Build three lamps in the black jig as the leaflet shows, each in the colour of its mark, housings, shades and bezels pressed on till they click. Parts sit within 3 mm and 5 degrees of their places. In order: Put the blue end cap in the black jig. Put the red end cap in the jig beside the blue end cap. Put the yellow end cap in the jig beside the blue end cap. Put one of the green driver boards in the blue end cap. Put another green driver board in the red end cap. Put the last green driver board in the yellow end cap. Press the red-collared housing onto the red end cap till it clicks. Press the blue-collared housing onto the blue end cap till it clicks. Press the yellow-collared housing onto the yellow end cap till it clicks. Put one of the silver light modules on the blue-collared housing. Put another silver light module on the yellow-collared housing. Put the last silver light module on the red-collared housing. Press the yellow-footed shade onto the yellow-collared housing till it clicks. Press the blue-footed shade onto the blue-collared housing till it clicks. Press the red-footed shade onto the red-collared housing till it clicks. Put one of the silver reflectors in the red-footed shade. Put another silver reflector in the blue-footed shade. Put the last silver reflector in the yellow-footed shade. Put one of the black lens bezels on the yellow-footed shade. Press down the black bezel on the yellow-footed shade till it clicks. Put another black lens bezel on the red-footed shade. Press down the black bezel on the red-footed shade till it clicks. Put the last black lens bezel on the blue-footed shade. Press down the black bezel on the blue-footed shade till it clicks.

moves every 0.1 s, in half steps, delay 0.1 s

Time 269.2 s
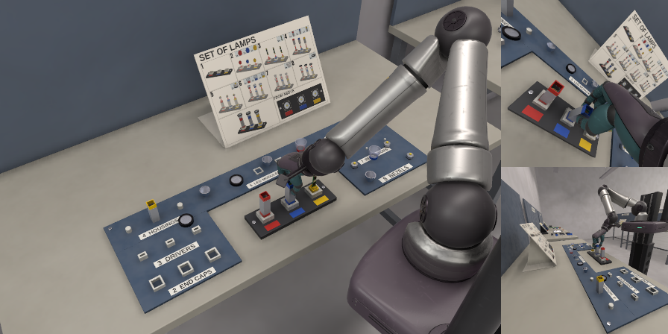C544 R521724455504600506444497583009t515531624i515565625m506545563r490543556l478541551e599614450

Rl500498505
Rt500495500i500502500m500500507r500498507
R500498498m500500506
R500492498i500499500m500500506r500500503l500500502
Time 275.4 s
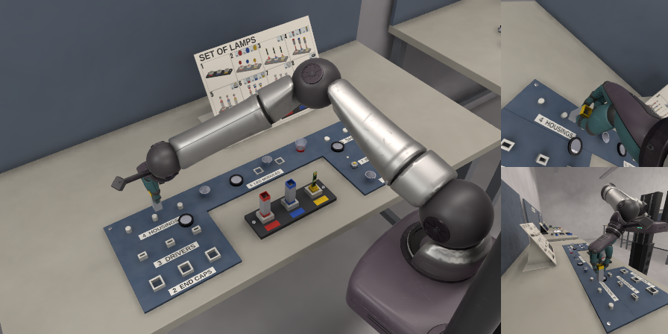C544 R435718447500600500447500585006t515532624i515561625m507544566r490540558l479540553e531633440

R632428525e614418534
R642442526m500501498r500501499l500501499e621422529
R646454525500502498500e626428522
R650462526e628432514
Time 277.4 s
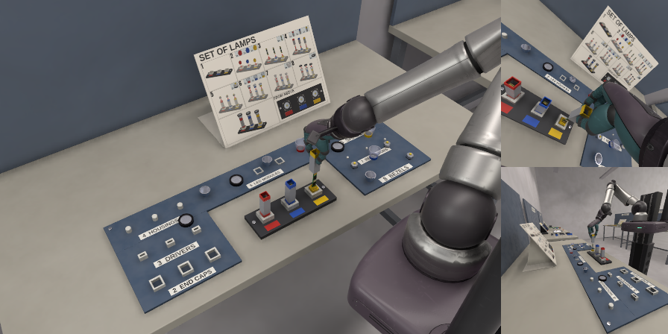C544 R537708466500600501447499585006t515532624i515561625m507545563r490543556l478542551e622600431

hold
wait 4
R498500498
hold
hold
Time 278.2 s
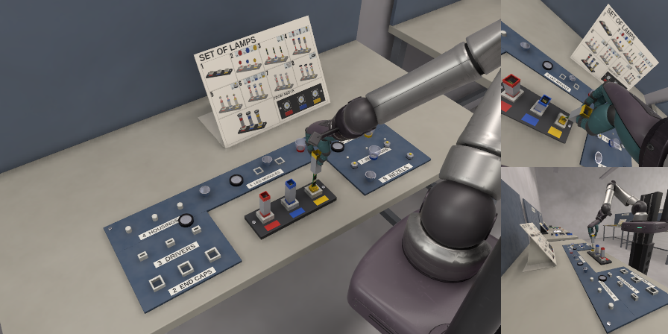C544 R538708466500600501447499585006t515532624i515561625m507545563r490543556l478542551e622600431

hold
R500506498502500500500
R500514498504502501500
R500526498
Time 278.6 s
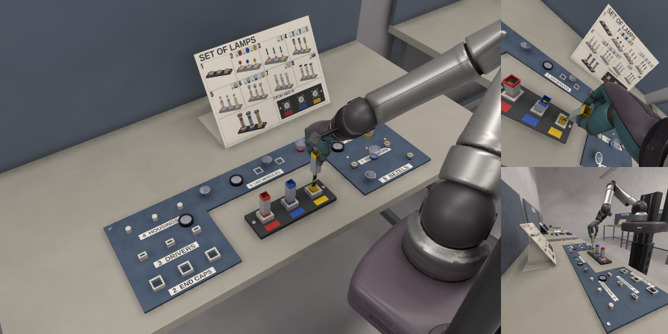C544 R538708466500600501447499585006t515532624i515561625m507545563r490543556l478542551e622601432

R502534498
R500544498
R500552498
R500552498
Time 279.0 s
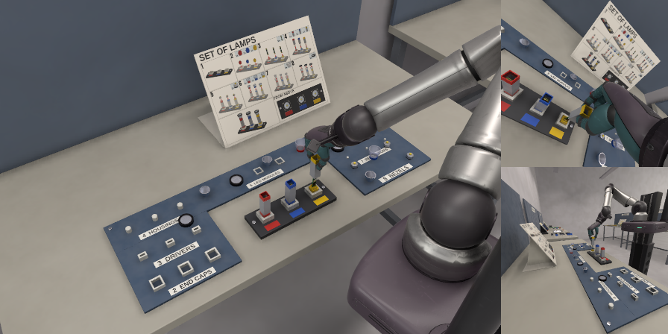C544 R538713466500600502448498585006t515532624i515561625m507545563r490543556l478542551e624607436

R500544498
R500528498
R500514498
hold
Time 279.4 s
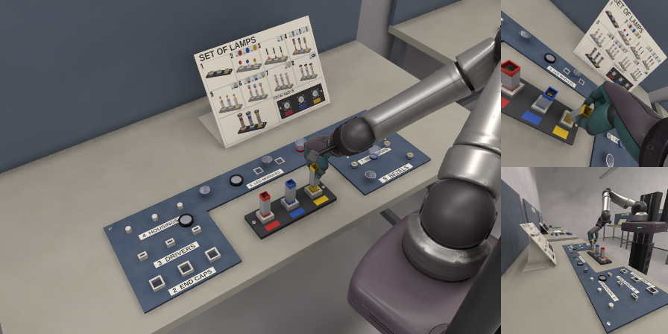C544 R538721466500600502448498585006t515532624i515561625m507545563r490543556l478542551e625615441

hold
hold
R502502498
R502504498
R502508498
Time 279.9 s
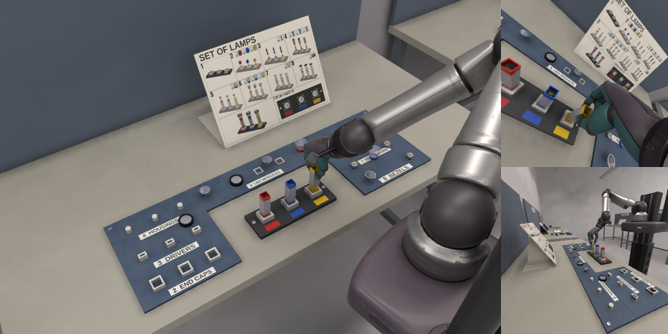C544 R538722466500600502448498585006t515532624i515561625m507545563r490543556l478542551e625616442

R500510498
R500512498
R500514498
R500516498
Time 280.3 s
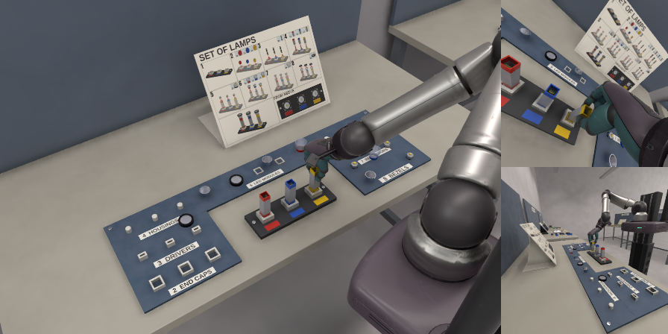C544 R538723466500600502448498585006t515532624i515561625m507545563r490543556l478542551e625618443

R500516498
R500518498
R500520498
R502520498500500500500
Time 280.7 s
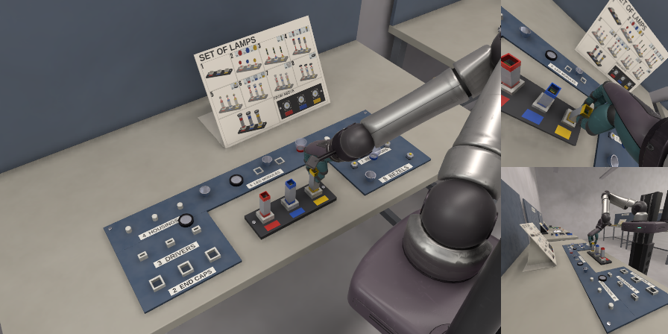C544 R538725466499600503448497585006t515532624i515561625m507545563r490543556l478542551e625620444

R502518498
R502508498
R502500498
R502498498
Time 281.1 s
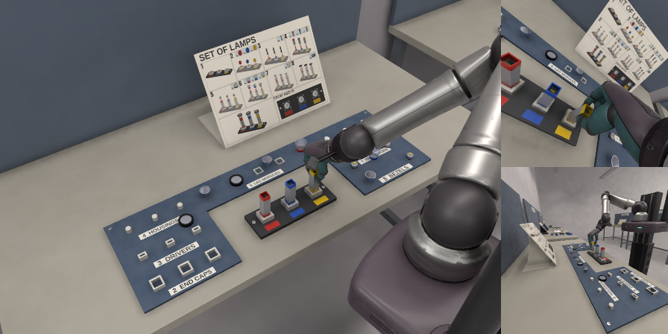C544 R538725466499600503448497585006t515532624i515561625m507545563r490543556l478542551e625620444

hold
R501500496
hold
hold
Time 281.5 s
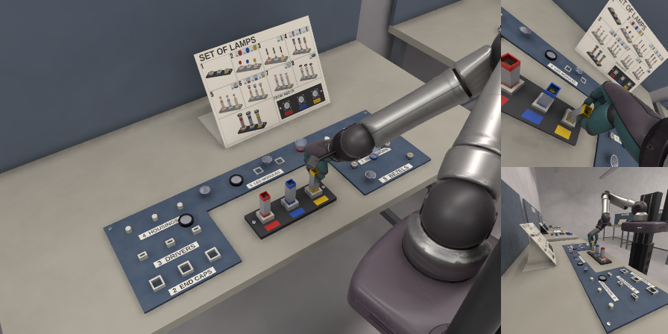C544 R538724466499600503448497585006t515532624i515561625m507545563r490543556l478542551e625620443

Rt501514496i502486496
Rt500501500i500499500
Rt500498500i500502500
Rt500496500i500504500
Rt500492500i500508500m500500502r500499502l500499501
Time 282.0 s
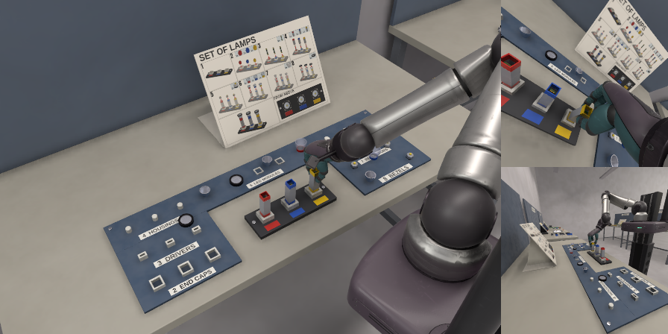C544 R538724466499600503448497585009t515531624i515563626m507545563r490543556l478542551e625620443

Rt501492500i500508499m500497504r501497503l501497503
Rt501495500i500505499m499500507r500498506l501498505
Rt500499500i500501500m499500506r500499504
R500494498m500500506r500500503l500500502
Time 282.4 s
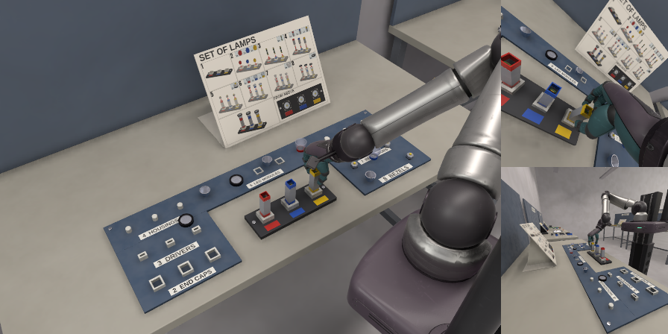C544 R538725466499600502448498585019t515523624i515571625m507543567r490540559l479539554e625620443

R500484498m500500502r500500502l500500502
R500474498m500500502r500500502
R500466498m500500502r500500502
R500452498m500500502r500500502l500500502
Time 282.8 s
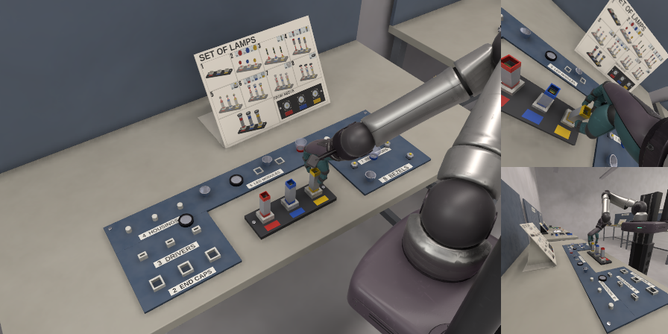C544 R538723466499600503448497585019t515523624i515571626m506544571r490541563l478539557e625618442

R500428498m500500502r500500502
R518424513r500500502
R550442537500502500500l501500501
R581476561498506500500t500503499i500496499
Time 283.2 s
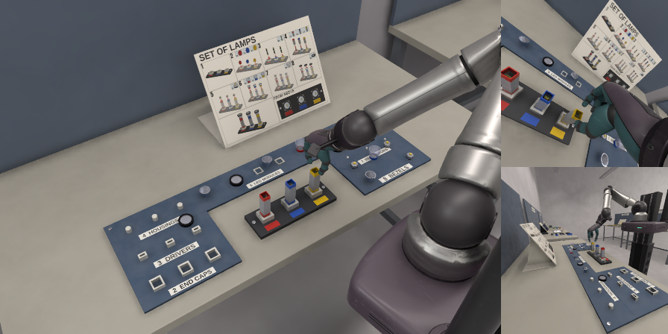C544 R538714467499600503448497585019t515523624i515571626m506543573r490541565l478539559e624608436

R602512578498510500500t501508498i501491498m500500499r500500499l501500499
R609540584498512500500t500503500i500496500m500500501r500500501l500500501
R609560584498512500500t501507499i501493499m500500498r500500498l500500499
R602576578498512500500t499496501i499505501m500500501r500500501l500500501
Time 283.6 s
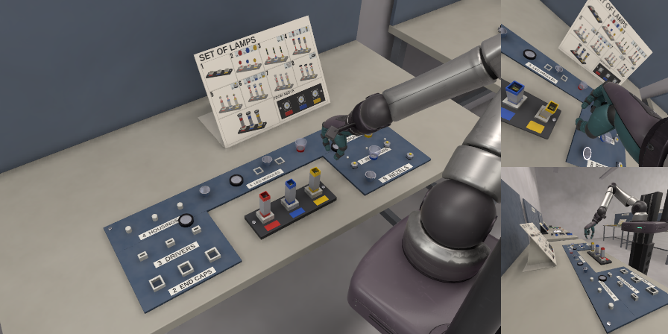C544 R552713477500600502452498588011t515528623i516565624m506543573r490540565l479539559e630604429

R591588570498512500500
R574592555498510500500
R551586535
R529566519500504500500e525568519
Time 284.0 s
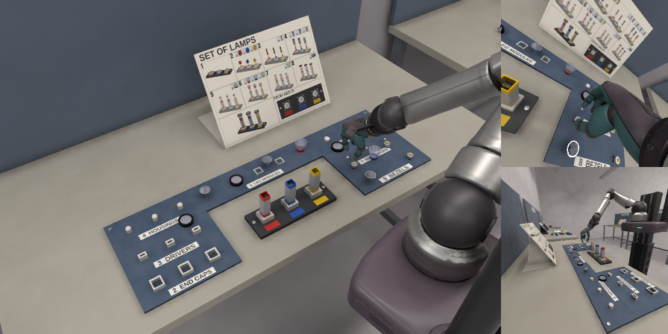C544 R567726489500600500457500590016t515525624i515569625m506543574r490540566l479539560e637614431

R513540506e514542511
hold
hold
hold
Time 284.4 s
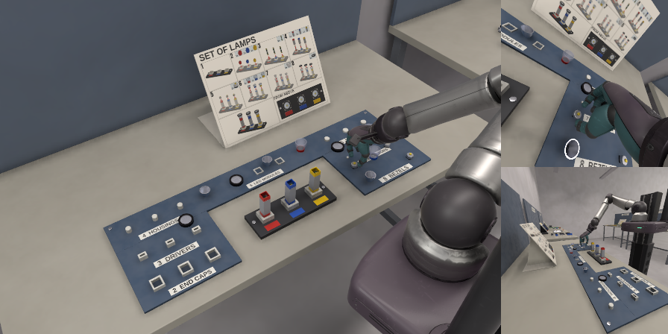C544 R571734492500600500459500591017t515525624i515569625m506543574r490540566l479539560e640623434

hold
R498508500
R498518502
R500526502
R500526500t500505500i500495500
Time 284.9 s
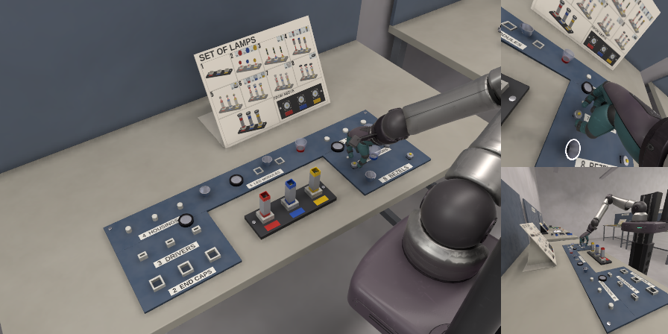C544 R571735492500600500459500591017t515525624i515569625m506543574r490540566l479539560e641624434

R500520498
Ri500495500
R500506498t500503500i500495500
Rt500503500i500495500
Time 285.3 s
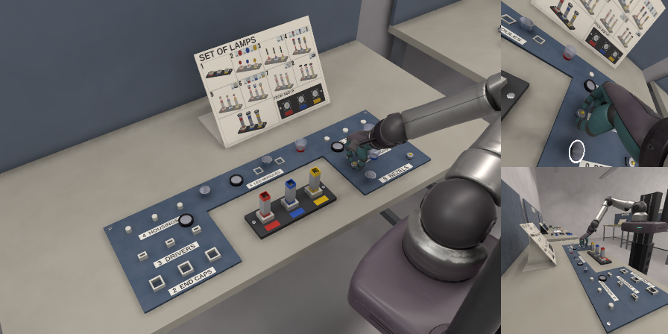C544 R571739492500600500459500591010t515529624i515565625m506543574r490540566l479539560e642629435

Ri500495500
Rt501500500i500498499
Rt501504499i501494498m500500499r500500499l500500499
Rt501509498i502491497m500500497r500500497l500500497
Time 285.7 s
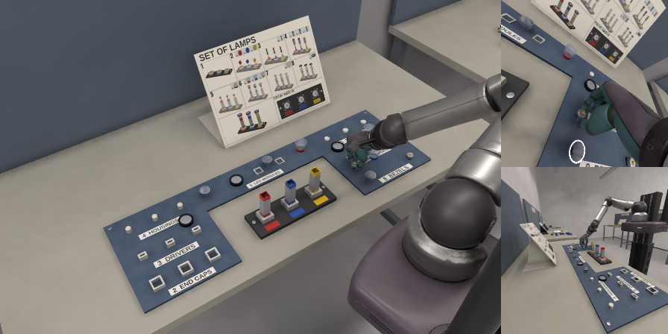C544 R571739492500600500459500591008t515530624i515562626m506543574r490540566l479539560e642629435

Rt501512497i502490497l501500497
Rm500500497r500500497
R498496498i501489497m500500497r500500497l501501497
R496482497m500500497
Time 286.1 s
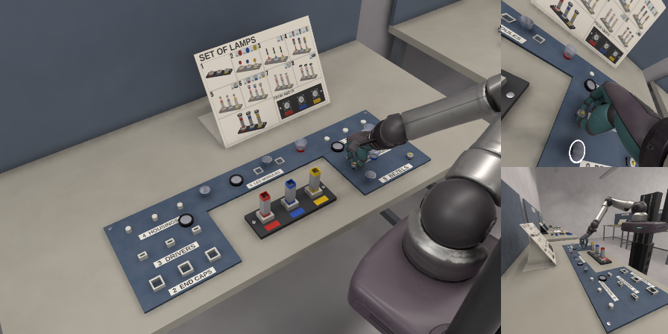C544 R571740492500600500459500591006t515531624i516561625m506544572r490540563l479539557e642629435

R493460493m500500497r500500497
R480432484500496500500m500500497r500500497l500500498
R462410471500492500500
R441404455500490498500t500511497m500500497r500501497l500500498
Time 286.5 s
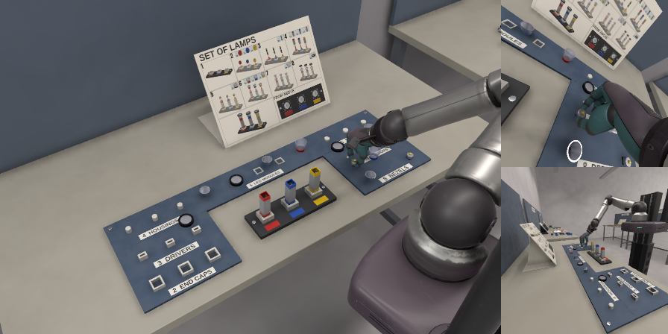C544 R570735492500600500459500591006t515531624i516560625m507544568r490540560l479540554e641624434

R423406440500488498500e443400480
R409418430498484500500m500500497l500501499
R401430424498482500500
R394442421498482500500m500501498r499501499l500501499
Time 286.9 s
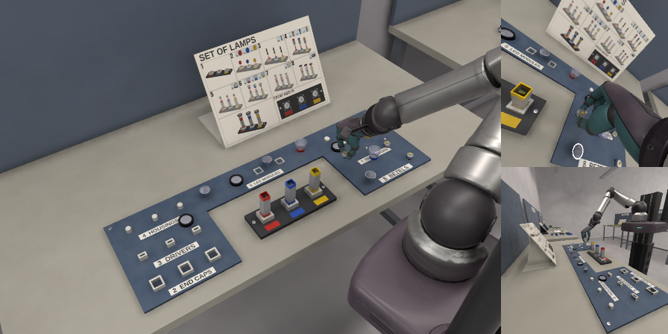C544 R559720484500600500453500588006t515531624i515560625m507544565r490541557l479540552e633609431

R388452418500482500500
R387464414500484500500
R387474414498484500500
R389488414498486500500
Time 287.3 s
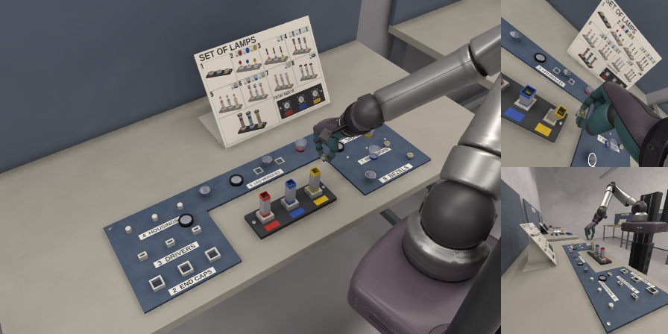C544 R542712472500600500445500583007t515531624i515560625m507545563r490542556l478541551e623602432

R394502419498488500500
R414520435500490500500
R441530453
R468526474
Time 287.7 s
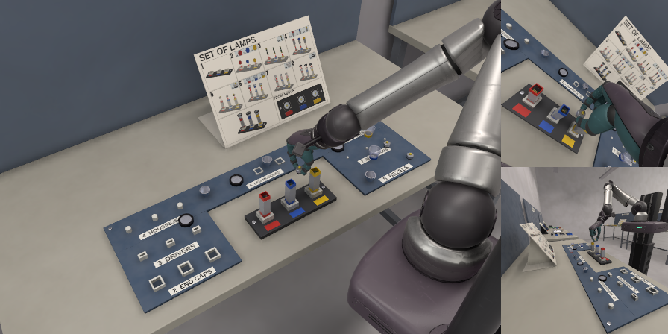C544 R525711459501600499439501579007t515531624i515560625m507545563r490542556l478541551e613604439

hold
hold
hold
R500500498
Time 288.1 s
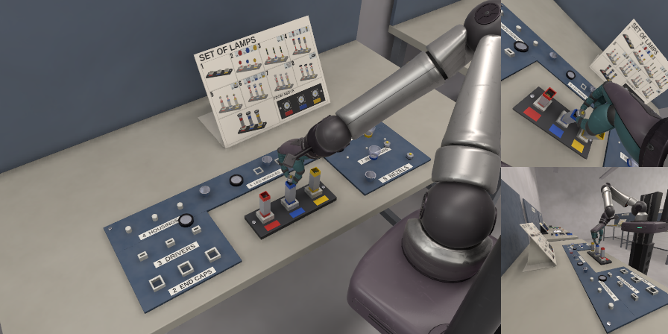C544 R521715456501600499438501578007t515531624i515560625m507545563r490542556l478541551e609608444

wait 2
R500502498502500502500
R500504498
R503508496502500502500
R502508498502500502500
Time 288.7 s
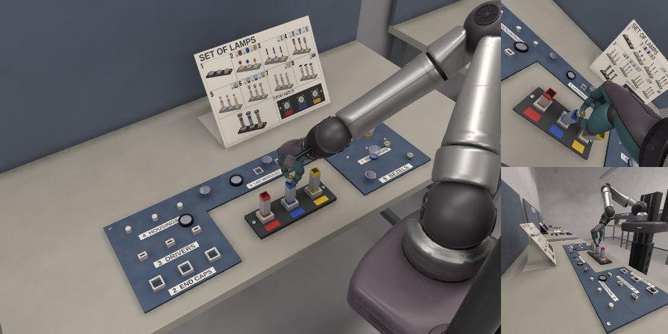C544 R521715456500600500438500578007t515531624i515560625m507545563r490542556l478541551e610609445

R502508498
R500504498
hold
hold
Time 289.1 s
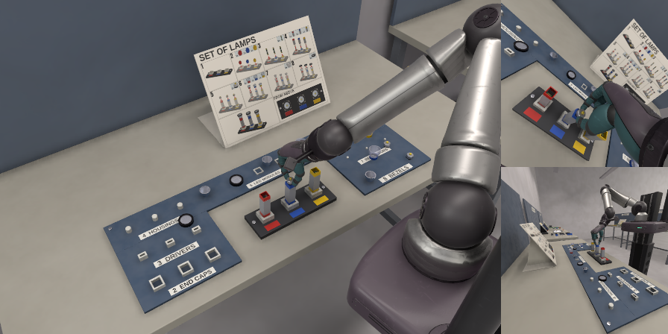C544 R521717456499600500438499578007t515531624i515560625m507545563r490542556l478541551e610611446

hold
Rt500506498i501495498
Rt501500500i500499500
Rt500498500i500502500
Rt500496500i500504500
Rt500493500i500508500m500500502r500499502l500499502
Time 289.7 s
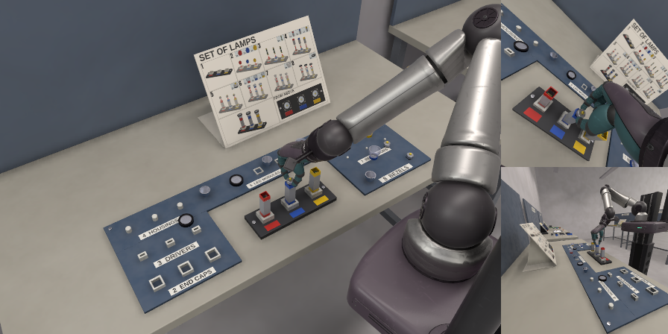C544 R521717456499600500438499578009t515530624i515562626m507545563r490542556l478541551e610611446

Rt500494500m500497504r501497503l501497503
Rt500497500m500500505r500499506l500498505
Rm500500506
R502492498t500501500m500500506r500500503l500500502
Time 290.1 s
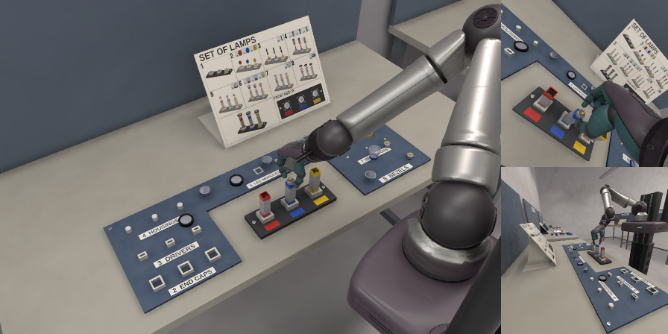C544 R521717456499600500438499578018t515524624i515569626m507543566r490540559l479539553e610611446

R502484498m500500502r500500502l501500502
R502464498m499500502r500500502
R500442498m499500502r500500502l501500502
R518432511r500500502l500500502
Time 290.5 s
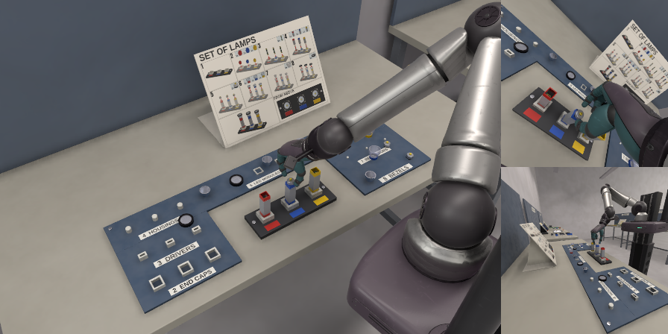C544 R521716456499600500438499578018t515524624i515570626m507544571r490540563l479539557e610609444

R549436533500496500500m500500502r500500502
R582456557500494500500m500500502
R603476574500490500500
R612496582500488500500
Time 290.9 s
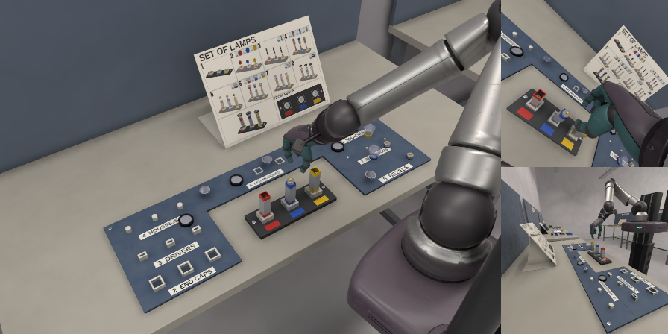C544 R526705460499600500437499577017t515524624i515570626m506543573r490540566l478539559e615598433

R616508583500486500500
R609512577500486500500e503468460
R592512566502488500500e534504481
R577510558502488500500e578548497
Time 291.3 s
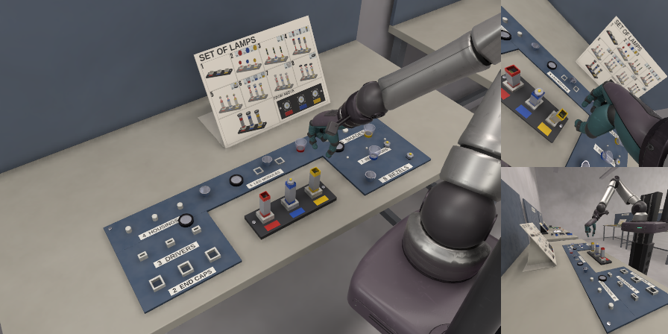C544 R542706471500600500432500573017t515524624i515570626m506543574r490540566l478539559e620592424

R568512552502490500500e613586503
R578516556500486500500
R592522564500484500500
R605528573500482500500
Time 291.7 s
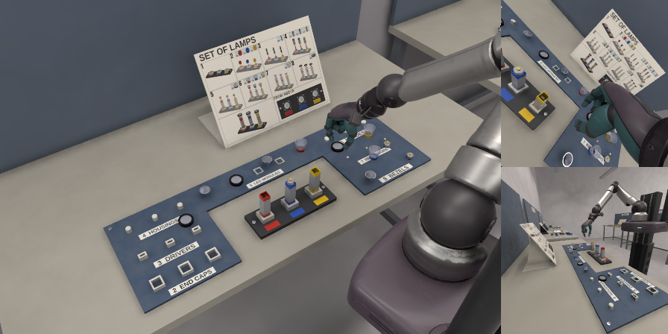C544 R556708482500600500427500569017t515524624i515570626m506543574r490540566l478539559e634602424

R610534578500482500500e606660484
R610540580502482500500e582652486
R610544580502482500500e558640492
R609550577502482500500e539628497
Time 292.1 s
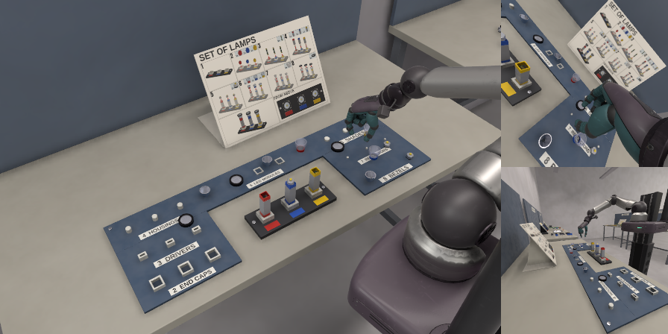C544 R573713495499600500421500562017t515524624i515570626m506543574r490540566l478539559e653627421

R607556575500484498500e521616506
R598568569500486498500
R589576564500488498500
R567576548
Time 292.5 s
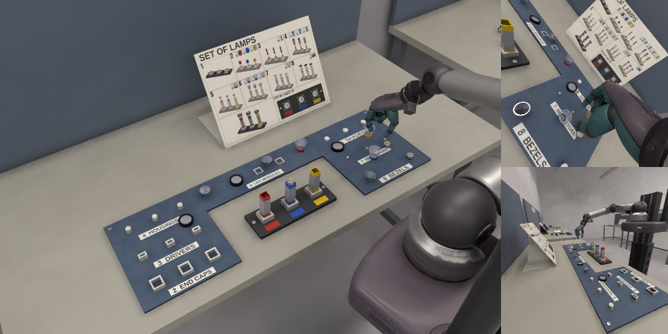C544 R590722507500600500416500555017t515524624i515570626m506543574r490540566l478539559e658647422

R545570532
R526550515
hold
hold
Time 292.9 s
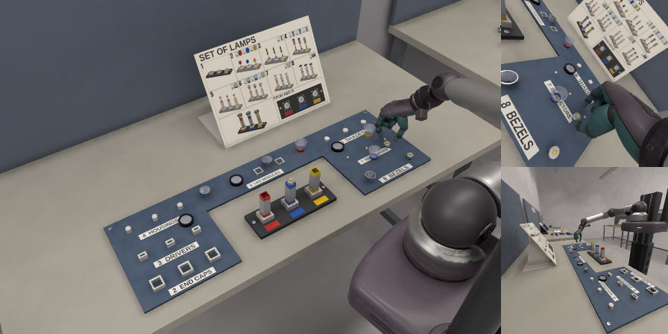C544 R599733514500600500414500552017t515524624i515570626m506543574r490540566l478539559e657657424

hold
hold
R498510500
R498520502
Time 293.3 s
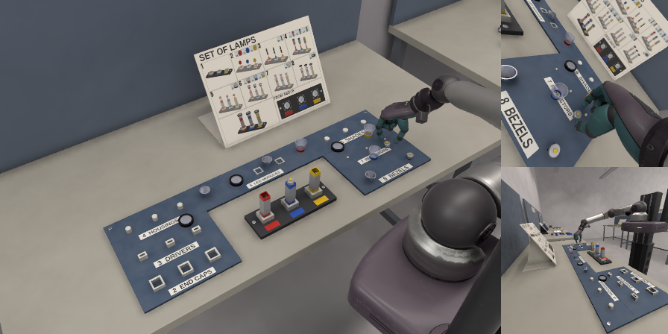C544 R599734514500600500414500552017t515524624i515570626m506543574r490540566l478539559e656658424

R498528502
R498526500t500505500i500494499
R498520498
R498512498i500494500
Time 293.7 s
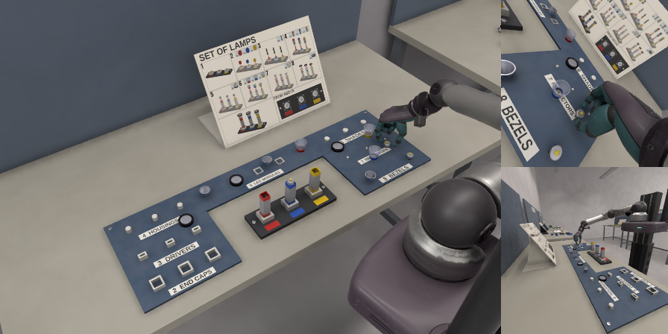C544 R599738514500600500414500552014t515526624i516567625m506543574r490540566l478539559e656660425

Rt500504500i500496500
Rt500504500i500496500
Ri500495500
Rt499500500i500499500
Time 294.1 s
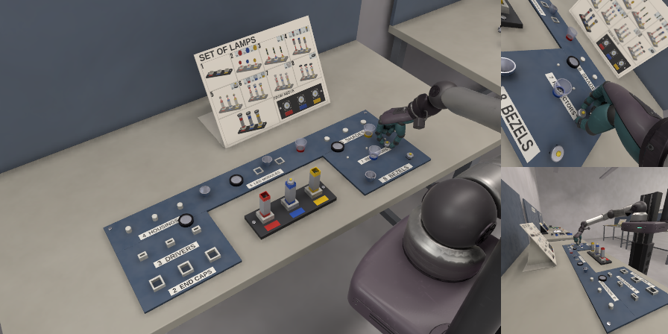C544 R599740514500600500414500552008t515530624i516563625m506543574r490540566l478539559e656661425

Rt500504499i500495499m500500499r500500499
Rt500509497i501491497m500500497r500500497l501501498
Rt501512496i501489496
Rt501511497m500500497r500500497l501501497
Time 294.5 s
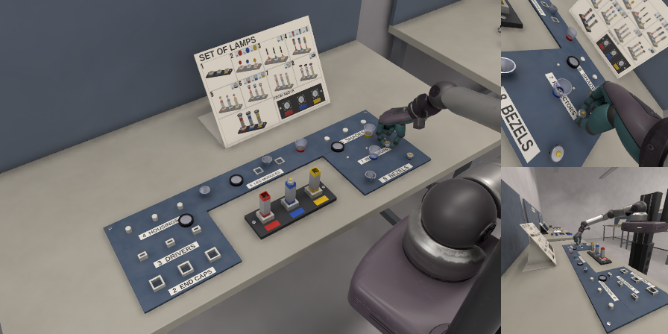C544 R599740514500600500414500552006t515531624i515561626m506543573r490540565l479539559e656661425

R498496498t502512497i502489497m500500497r500500497
R497480495m500500497l500500498e503498496
R491460492500502500500m500500497r500500497l500500498
R475436478500508500500t501511497m500500497l500500498
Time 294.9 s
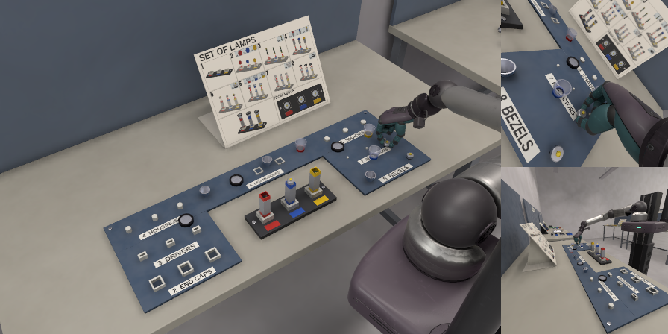C544 R599738514500600500414500552005t515532624i516561626m506544569r490540561l479540555e656661425

R456418462500516500500
R432414444500526500500m500500497r500501497l500501498
R414418431500532500500e493362485
R402430420502538500500m500500497l500501498e469334491
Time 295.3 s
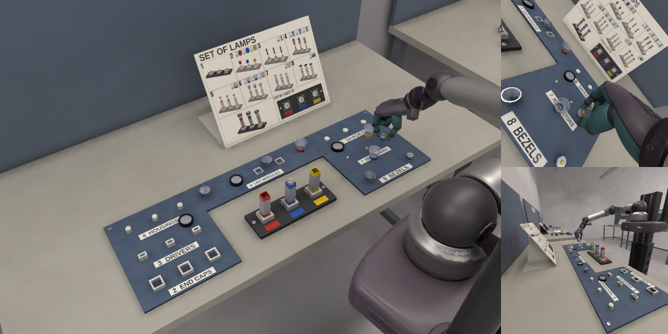C544 R592726509500600500420500559005t515532624i516561626m506544566r490541558l479540553e657650423

R396442417502538502500
R409456426500534502500m500501498r500501499l500501499
R427470439499528504500
R443480452500524502500
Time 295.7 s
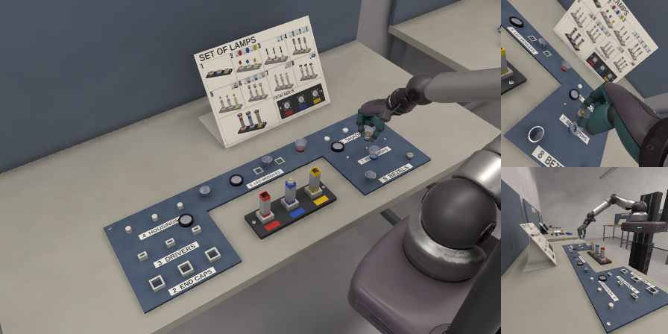C544 R577717497501600501433500574006t515532624i516561626m506544563r490542557l478541552e650622423

R451484455498520502500i501488496r499501499e392388512
R449484455498520502500e453450502
R434482444498526502500e512514500
R418478433500532500500e535546510
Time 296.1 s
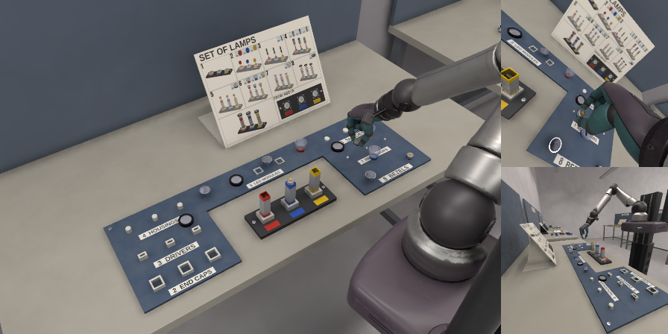C544 R568715490500600500441500581006t515532624i515561626m506545563r490542556l478542551e634603425

R403474427504538501500e517550529
R392476421506538501500
R389486416506536501500
R391496416504532503500
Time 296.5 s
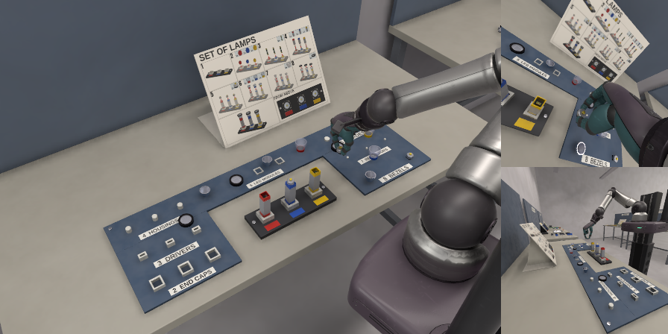C544 R553712478500600500458500591006t515532624i515561626m506545563r490542556l478542551e637610428

R411510430502522502500
R434520446
R461520467500506500500
R481514481
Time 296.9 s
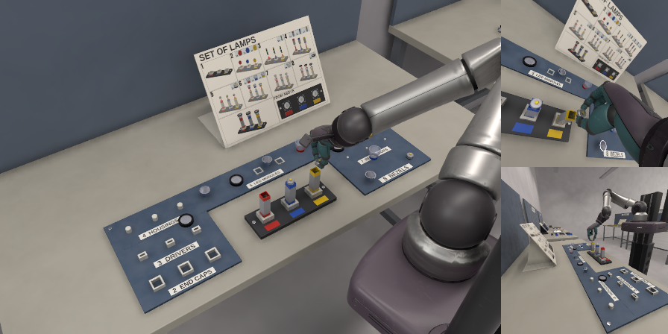C544 R539714468499600501469498595006t515532624i515561626m506545563r490542556l478542551e627616440

hold
hold
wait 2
R500502498
R502504498502500500500
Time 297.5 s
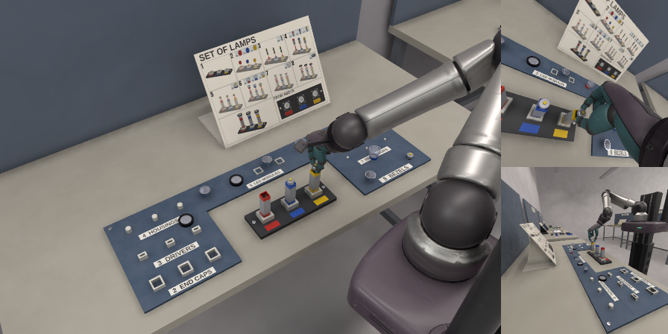C544 R538715466500600501469499595006t515532624i515561626m506545563r490542556l478542551e625617443

R502508498
R501510496
hold
hold
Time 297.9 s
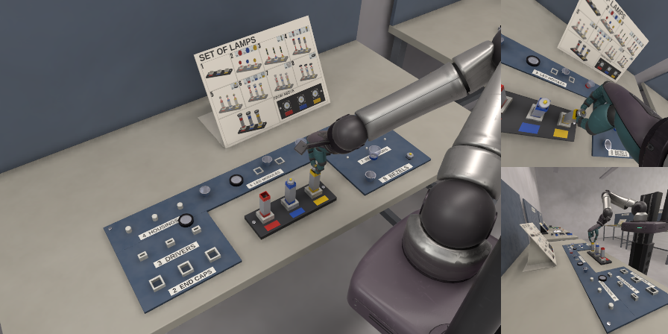C544 R538716466500600502469498595006t515532624i515561626m506545563r490542556l478542551e625619443

hold
hold
Rt501509498i501491497
Rt500503499i500496499
